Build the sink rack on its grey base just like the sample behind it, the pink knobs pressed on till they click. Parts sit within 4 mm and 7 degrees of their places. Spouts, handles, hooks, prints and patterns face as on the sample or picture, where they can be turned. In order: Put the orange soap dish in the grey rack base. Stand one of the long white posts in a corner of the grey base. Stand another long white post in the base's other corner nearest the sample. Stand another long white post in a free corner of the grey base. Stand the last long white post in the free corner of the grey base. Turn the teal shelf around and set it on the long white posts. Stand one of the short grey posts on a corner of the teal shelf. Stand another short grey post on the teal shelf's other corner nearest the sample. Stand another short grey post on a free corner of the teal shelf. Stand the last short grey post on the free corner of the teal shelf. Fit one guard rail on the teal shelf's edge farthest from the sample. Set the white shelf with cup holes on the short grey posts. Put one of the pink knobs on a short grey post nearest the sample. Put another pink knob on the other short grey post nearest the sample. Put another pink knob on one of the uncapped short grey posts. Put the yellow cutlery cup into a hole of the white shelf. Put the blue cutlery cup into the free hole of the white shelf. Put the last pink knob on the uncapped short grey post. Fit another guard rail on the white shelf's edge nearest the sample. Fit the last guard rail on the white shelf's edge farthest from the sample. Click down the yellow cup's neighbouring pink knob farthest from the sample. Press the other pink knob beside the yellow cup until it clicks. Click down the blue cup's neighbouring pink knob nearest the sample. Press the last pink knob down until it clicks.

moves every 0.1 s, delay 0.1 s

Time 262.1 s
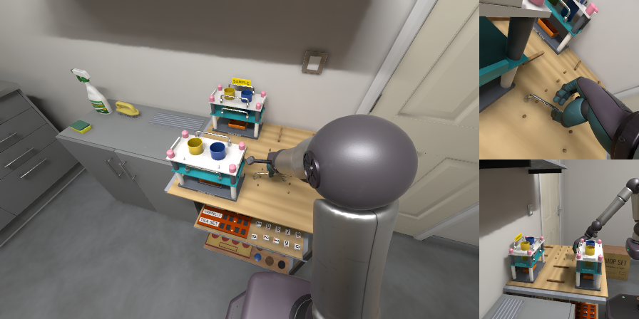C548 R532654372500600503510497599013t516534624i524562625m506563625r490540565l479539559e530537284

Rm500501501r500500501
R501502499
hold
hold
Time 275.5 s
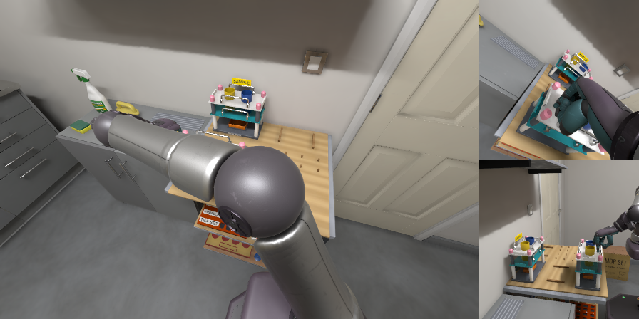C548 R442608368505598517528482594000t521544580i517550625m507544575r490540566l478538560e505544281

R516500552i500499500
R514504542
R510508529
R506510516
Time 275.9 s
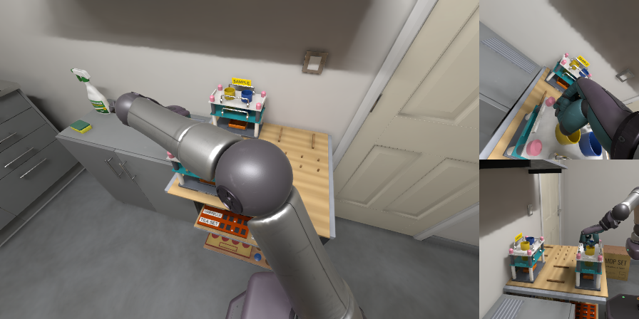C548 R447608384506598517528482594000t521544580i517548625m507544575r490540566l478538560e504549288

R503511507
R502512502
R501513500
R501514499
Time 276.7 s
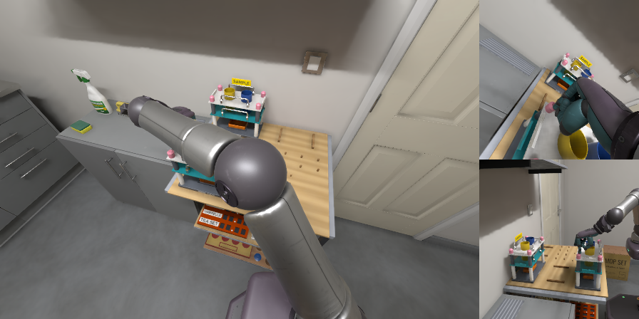C548 R448612389504598519528481594000t521544580i518546624m507544575r490540566l478538560e503551291

R501524498i499503501
hold
Ri499503501
R502524499
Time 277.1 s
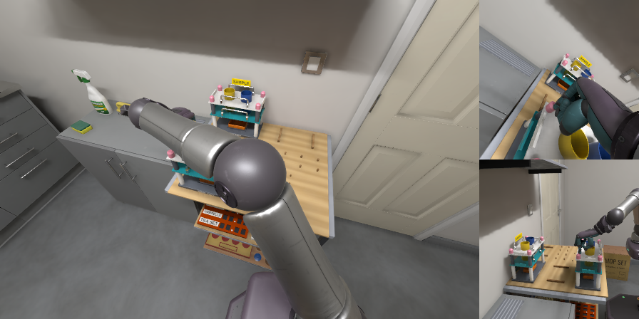C548 R447613389504598520528480594000t521544580i517548624m507544575r490540566l478538560e503551292

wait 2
R502519499
R502513499
R502505499
R502497499
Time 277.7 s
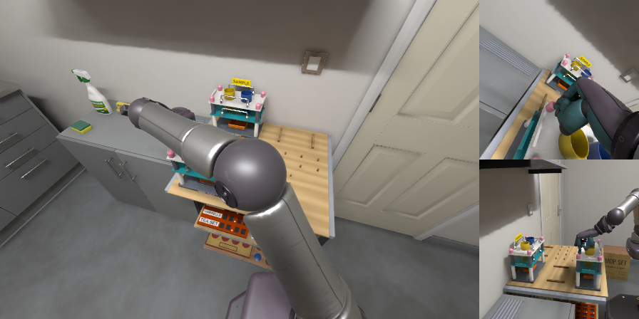C548 R447612389504598520528480594000t521544580i517549625m507544575r490540566l478538560e503551291

R504489499i500501500
R509482497
R523476493i500499500
R538475487i500498500
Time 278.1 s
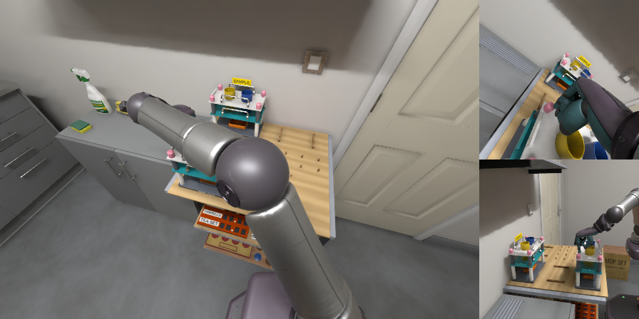C549 R449610382505598517527482594000t521544580i517549625m507544575r490540566l478538560e505551285

R554480483e539468477
R565486480i500499500
R571492478
R572496477
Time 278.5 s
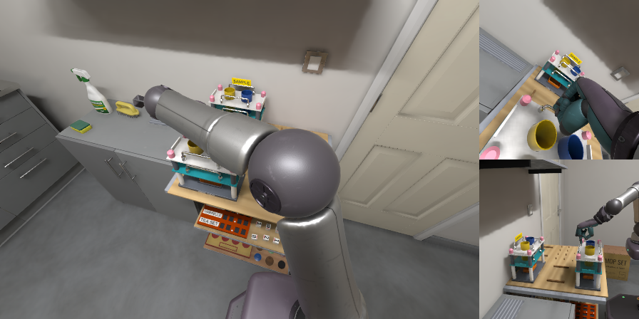C548 R465604383505598517528482594000t521544580i517547624m507544575r490540566l478538560e514541284

R573499477
R572501477
R569506478
R562511480
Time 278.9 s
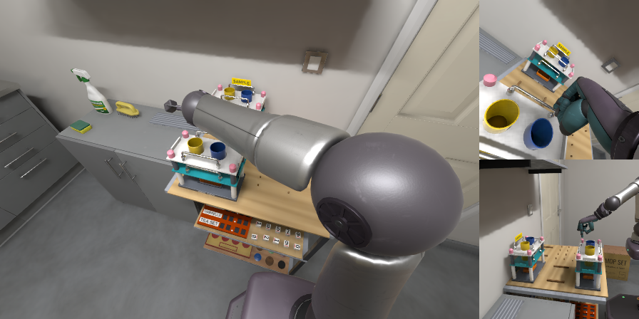C548 R487603377505598518528482594000t521544580i517548625m507544575r490540566l478538560e528533272

R546517485
R530519490
R515518495
R507516497
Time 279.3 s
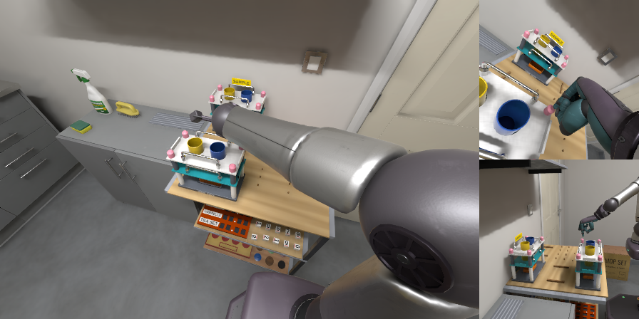C548 R501608372505598517528482594000t521544580i517548625m507544575r490540566l478538560e535530265

R502515499
R501514499
R500514500
R500517499
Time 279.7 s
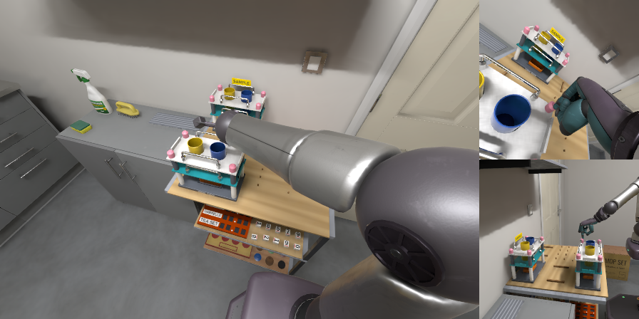C548 R502612372505598518528481594000t521544580i517547624m507544575r490540566l478538560e534530266

R500521499
R501524499
hold
R501524498i500502501
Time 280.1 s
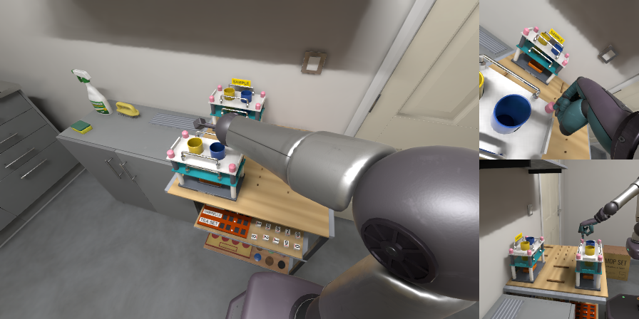C548 R502613373504598520528480594000t521544580i517546624m507544575r490540566l478538560e534531267

hold
Ri500503501
Ri499503501
Ri499504501
R501522500
R501518500i499503501
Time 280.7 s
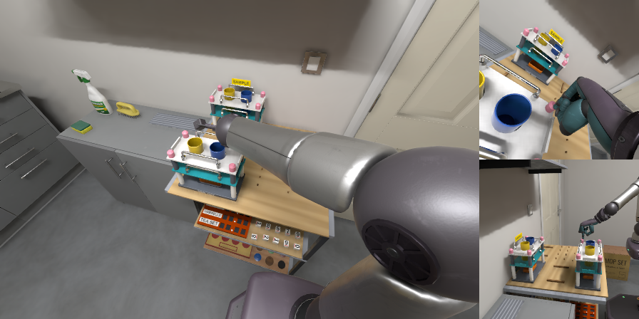C548 R502613373504598521528479594000t521544580i517547624m507544575r490540566l478538560e534531267

R501513499i499503501
R501505499
R501497499i499505501
R500491498
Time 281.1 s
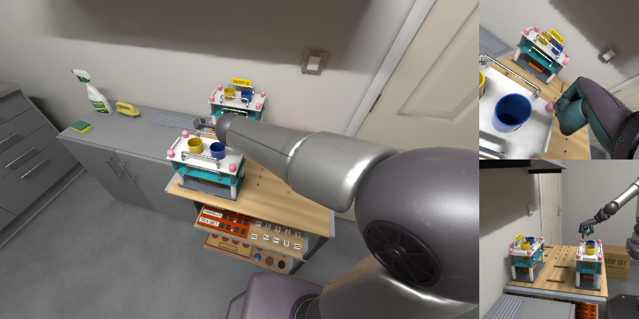C548 R502612373505598519528480594000t521544580i517547624m507544575r490540566l478538560e534531266

R499487493499501500500
R495484482500503500500i499504501
R491485469500506500500i500502501
R487489455500509500500i500501500
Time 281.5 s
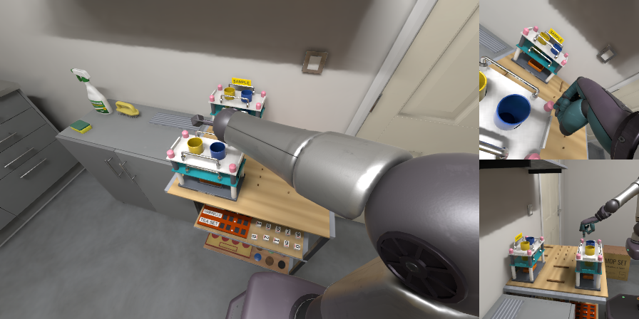C548 R501609369505598517530482594000t521544580i517548625m507544575r490540566l478538560e535530263

R484493447500511500500i500499500
R484498446500511500500i500499500
R485502450500510500500
R490506462
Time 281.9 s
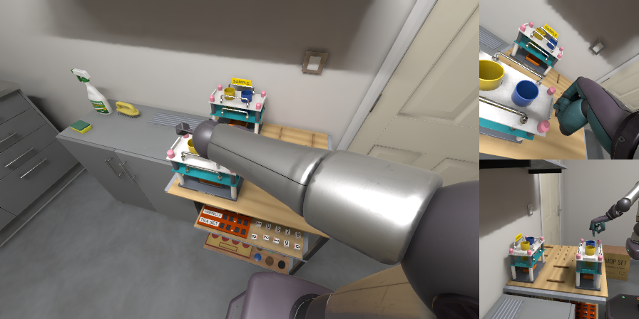C548 R496607354507598517540482590000t521544580i517548625m507544575r490540566l478538560e538529257

R493510475
R497512486499502500500
R499513494
R500513497
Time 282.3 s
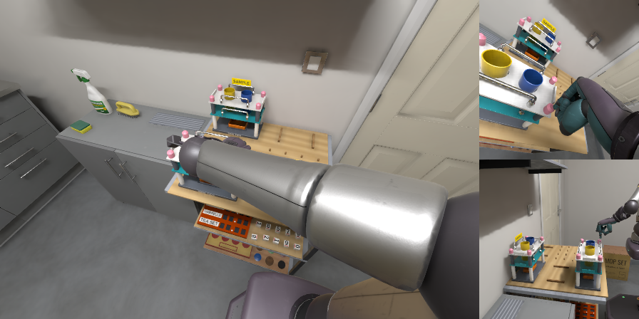C548 R494610346508598517544482588000t521544580i517547624m507544575r490540566l478538560e539529256

R501514499
R501514499
R502517499
R502521499
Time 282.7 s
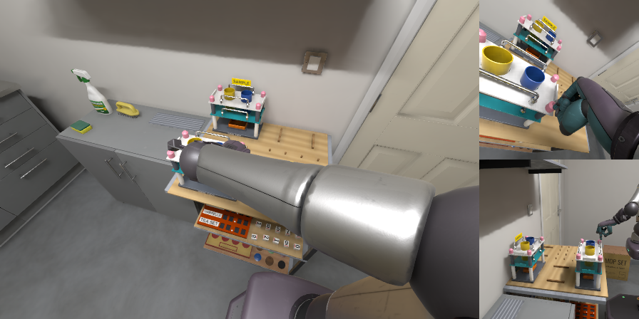C548 R493612346508598517544481588000t521544580i518546624m507544575r490540566l478538560e538529257

R502524499
hold
Ri499503501
hold
